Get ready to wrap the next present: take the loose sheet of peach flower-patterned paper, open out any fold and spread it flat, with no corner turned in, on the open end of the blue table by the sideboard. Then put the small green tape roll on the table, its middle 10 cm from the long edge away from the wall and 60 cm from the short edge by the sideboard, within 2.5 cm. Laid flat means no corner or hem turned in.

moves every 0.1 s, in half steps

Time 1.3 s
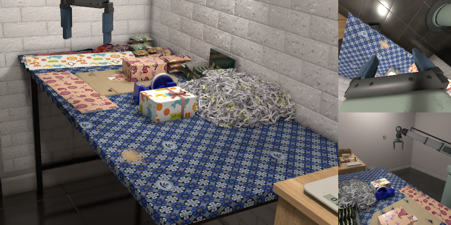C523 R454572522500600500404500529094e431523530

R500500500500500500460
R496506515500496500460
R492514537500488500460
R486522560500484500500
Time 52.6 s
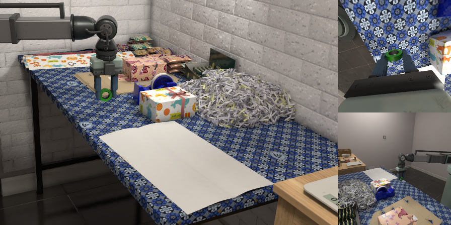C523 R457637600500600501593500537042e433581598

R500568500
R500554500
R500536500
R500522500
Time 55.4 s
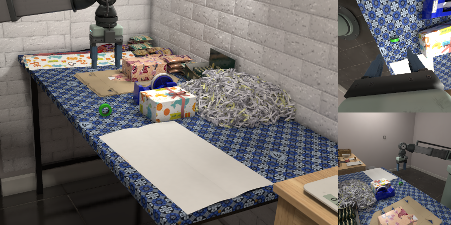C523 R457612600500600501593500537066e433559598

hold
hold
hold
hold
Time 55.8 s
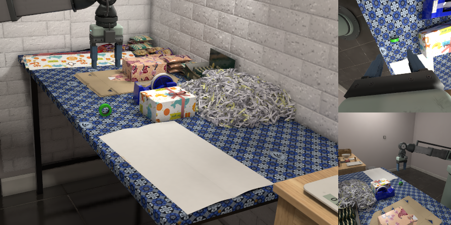C523 R457612600500600501593500537066e433559598

hold
hold
hold
hold
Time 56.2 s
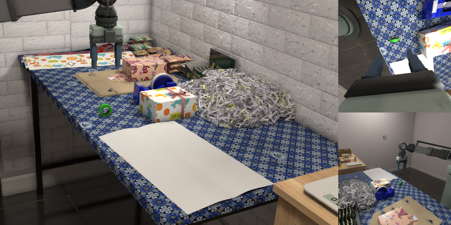C523 R457612600500600501593500537066e433559598

done
